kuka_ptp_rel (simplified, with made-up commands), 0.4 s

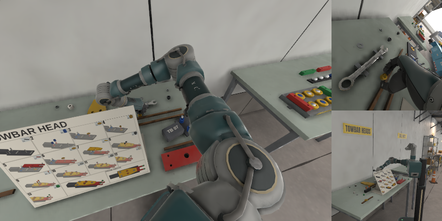R joints 93 39 -113 93 -100 104 -19, 513 -245 33, -1 0 -100, -30 -96 1, 30, tips 15 24 124, 23 69 126, 6 69 125, -10 40 66, -21 39 59. Torso joints 690. Base. Head -45 50. Camera 109 -58 556, 45 -45 -77, -71 -70 0

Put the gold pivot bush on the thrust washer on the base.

PTP_REL {A1 -1.00, A2 -0.04, A3 -0.35, A4 -0.40, A5 -0.72, A6 -0.92, A7 0.12}
